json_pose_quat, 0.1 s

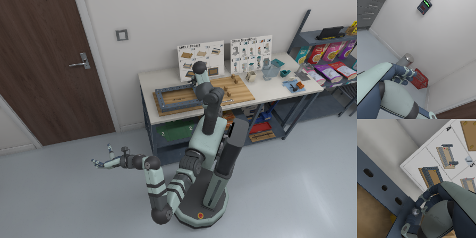R 328 -572 881, 0 0 -100, 56 -83 0, 9, tips 15 24 90, 15 55 91, 5 36 62, -8 34 55. L 463 396 1182, 93 -38 -5, -34 -88 34, 81, tips 13 10 103, 18 -89 104, 3 -89 105, -11 -90 102. Base. Camera -39 751 2081, 22 -60 -77, -92 -39 4
{"right": {"position": [0.328, -0.572, 0.881], "rotation": [0.002, -0.957, -0.291, 0.001], "gripper": 0.009, "thumb": [0.015, 0.024, 0.090], "index": [0.015, 0.055, 0.091], "middle": [0.005, 0.036, 0.062], "ring": [-0.008, 0.034, 0.055]}, "left": {"position": [0.463, 0.396, 1.182], "rotation": [0.247, 0.723, -0.016, 0.645], "gripper": 0.081, "thumb": [0.013, 0.010, 0.103], "index": [0.018, -0.089, 0.104], "middle": [0.003, -0.089, 0.105], "ring": [-0.011, -0.090, 0.102]}, "base": [0.000, 0.000, 0.000]}

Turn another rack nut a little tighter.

{"right": {"position": [0.327, -0.572, 0.880], "rotation": [0.002, -0.965, -0.261, 0.001], "gripper": 0.010, "index": [0.014, 0.057, 0.093]}, "left": {"rotation": [0.246, 0.723, -0.016, 0.645]}}
